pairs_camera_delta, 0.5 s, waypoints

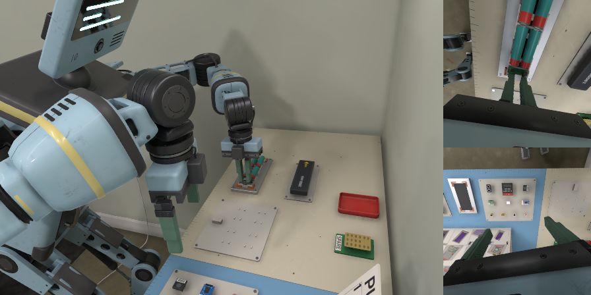R -60 115 533, 10 88 47, 15 -48 87, 110. L 70 89 982, 12 93 36, 92 3 -38, 13. Camera 590, -10 -88 -47

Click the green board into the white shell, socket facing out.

R: position x=+0 y=+0 z=+0 | L: position x=-1 y=+4 z=+6 rotation rx=+1.2 ry=-0.1 rz=+0.0 grip=-13
